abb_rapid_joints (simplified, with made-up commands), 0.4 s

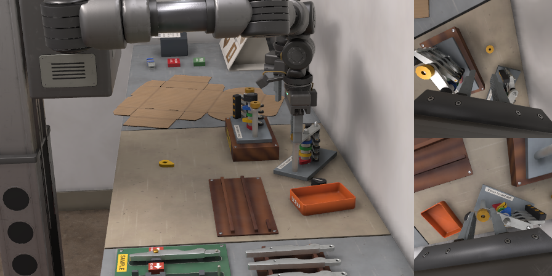R joints 92 2 -107 74 -75 6 165, 560 -43 110, 0 0 -100, 3 100 0, 33. L joints 106 14 -127 89 -57 16 40, 568 165 137, 0 0 -100, 82 -57 0, 35. Torso joints 764. Base. Camera 264 -1599 730, 5 93 -37, 100 -6 -2
T_ROB_R: MoveAbsJ [92.1,1.8,-106.7,74.0,-74.6,6.5,164.6], v10, fine, tool0;
T_ROB_R: g_MoveTo 32.8;
T_ROB_L: MoveAbsJ [105.8,14.3,-127.0,89.2,-57.2,15.6,40.0], v10, fine, tool0;
T_ROB_L: g_MoveTo 34.7;
Set_torso [763.7];
Set_base [0.0,0.0,0.0];

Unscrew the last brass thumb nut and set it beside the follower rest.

T_ROB_R: MoveAbsJ [92.0,1.9,-106.7,74.2,-74.6,6.4,164.8], v10, fine, tool0;
T_ROB_R: g_MoveTo 19.8;
